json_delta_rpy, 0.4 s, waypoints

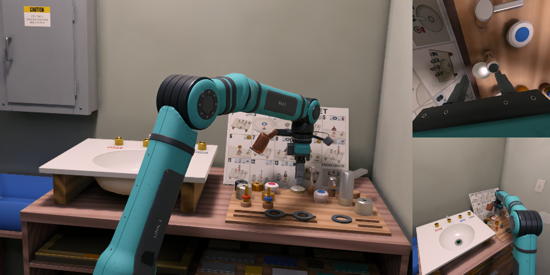R 664 -534 875, 0 0 -100, -99 13 0, 58. Base. Camera -841 -192 1328, 98 -2 -21, -2 -100 3

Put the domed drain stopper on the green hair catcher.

{"arm": {"position": {"x": -0.1, "y": 1.1, "z": -32.0}, "rotation": {"roll": 0.1, "pitch": 0.0, "yaw": 0.0}}}
